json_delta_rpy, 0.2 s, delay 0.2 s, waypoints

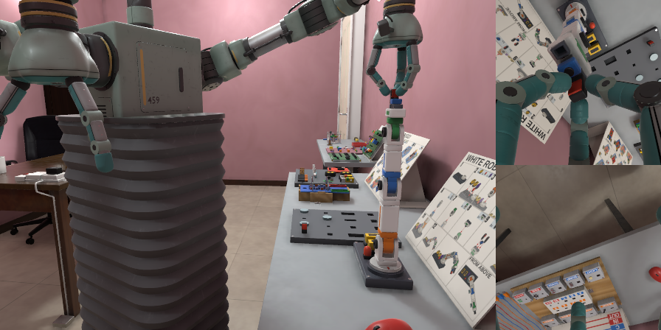R 329 -381 349, 0 0 -100, 49 87 0, 142, tips 0 -82 147, 71 41 147, -71 41 147. L 601 189 432, 0 2 -100, -90 -43 -1, 17, tips 0 16 145, 15 -7 145, -15 -7 145. Base. Camera 763 -602 413, -56 81 -18, 82 57 -2

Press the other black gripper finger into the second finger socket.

{"right": {"position": {"x": 0.1, "y": -0.3, "z": -0.2}, "rotation": {"roll": -0.2, "pitch": 0.0, "yaw": 0.6}}, "left": {"position": {"x": -29.6, "y": 11.6, "z": 31.5}, "rotation": {"roll": -0.2, "pitch": 0.0, "yaw": 0.0}, "grip": 0.16, "thumb": {"thumb_x": 0.0, "thumb_y": 3.3, "thumb_z": 2.2}, "index": {"index_x": 2.0, "index_y": -2.0, "index_z": 1.0}, "middle": {"middle_x": -1.8, "middle_y": -1.9, "middle_z": 1.0}}, "base": {"forward": -0.1, "left": 0.0, "turn_left": 0.0}}
